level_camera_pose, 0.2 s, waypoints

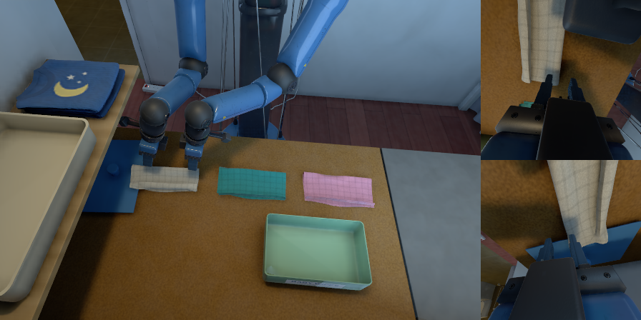R -284 817 552, -28 96 -2, -9 -4 -100, 33. L -138 818 539, -17 99 -2, 9 4 100, 34. Base. Camera 862, 1 83 56, 100 -2 0
R429704388472596498491496400033 L465705385483599498509504600034 B500500500

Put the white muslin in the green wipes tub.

R429704384472596498498498400072 L464706383481598498502502600072
